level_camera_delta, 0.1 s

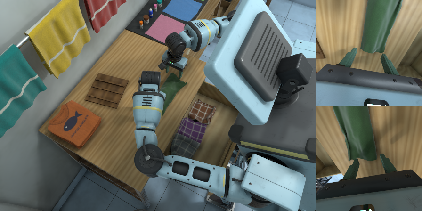R 62 961 708, 0 100 0, -86 0 51, 62. L -42 957 521, 0 100 1, 86 1 -51, 72. Base. Camera 1811, -1 88 48, 100 2 0

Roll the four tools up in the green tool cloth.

R499506500500500500497 L500507500 B500500500
